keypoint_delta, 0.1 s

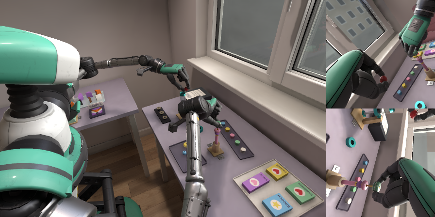R 161 442 504, 64 76 2, -4 0 100, 9, tips 15 29 124, 16 63 126, 7 44 66, -10 42 59, -22 41 53. L 59 371 672, 50 83 -25, -74 56 38, 5, tips 16 -33 124, 16 -59 126, 7 -45 63, -10 -43 56, -22 -42 51. Base. Camera 603, -6 57 82, 99 11 0

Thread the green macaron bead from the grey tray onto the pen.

R500506500500501510501501491t501505499i501495499m500500500r500500499l500500500 L500500500503497498496503502t502486495i503515495m500500500r500500500l500500500 B500500500
